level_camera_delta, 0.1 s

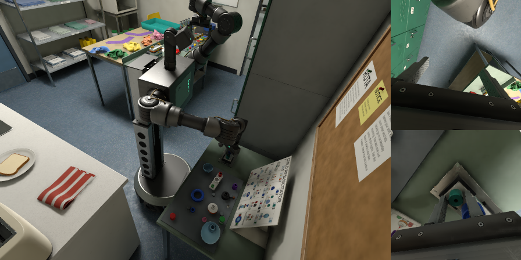R 316 1013 821, 0 100 0, -49 0 87, 39. L 68 446 1335, 0 99 16, -97 -4 24, 110. Base. Camera 1807, 6 69 72, 100 -9 0

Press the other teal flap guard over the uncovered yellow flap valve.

R500497500500500500505 L500500500 B500500500
